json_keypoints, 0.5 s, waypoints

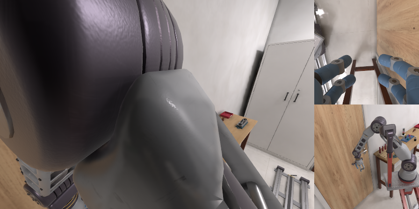R 478 465 87, 6 1 -100, 79 61 6, 42, tips 18 -31 147, 18 27 147, -18 27 147, -18 -27 147. Base. Camera 279 191 617, 94 1 -34, 1 -100 0
{"arm": {"points": [470.0, 463.7, 206.6, 453.0, 446.2, 85.1, 502.4, 484.0, 88.7], "thumb": [18.4, -31.1, 147.1], "index": [18.4, 27.2, 147.1], "middle": [-18.4, 27.2, 147.1], "ring": [-18.4, -27.2, 147.1]}, "base": [0.0, 0.0, 0.000]}

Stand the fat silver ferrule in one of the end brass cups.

{"arm": {"points": [538.3, 283.9, 240.7, 527.3, 281.4, 118.0, 582.3, 290.6, 125.8], "thumb": [18.4, -26.0, 146.7], "index": [18.4, 25.9, 146.9], "middle": [-18.4, 25.9, 146.9], "ring": [-18.4, -25.9, 146.9]}, "base": [0.1, -0.1, 0.000]}
